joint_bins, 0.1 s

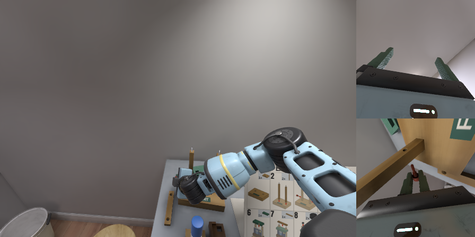R joints 94 39 -123 101 12 -57 41, 569 -240 78, 78 -8 -62, -56 38 -74, 16. L joints 113 25 -31 58 43 -59 26, 699 308 776, 99 -16 -2, 14 93 -33, 110. Torso joints 501. Base. Camera 118 -37 655, 81 -36 -46, -41 -91 0

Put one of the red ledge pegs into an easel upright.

128 130 128 129 127 128 128 0 128 128 128 128 128 128 128 255 128 128 128 128
